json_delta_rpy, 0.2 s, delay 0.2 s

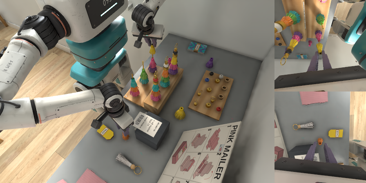R 346 -276 85, 0 0 -100, -97 26 0, 33. L 256 137 208, -13 48 -87, -97 -26 0, 16. Base. Camera 610 -468 773, -37 46 -81, 84 54 -8

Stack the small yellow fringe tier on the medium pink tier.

{"right": {"position": {"x": 0.1, "y": 0.3, "z": -10.7}, "rotation": {"roll": -0.2, "pitch": -0.1, "yaw": 0.0}, "grip": 0.19}, "left": {"position": {"x": 0.0, "y": 0.0, "z": -13.8}, "grip": 0.11}}
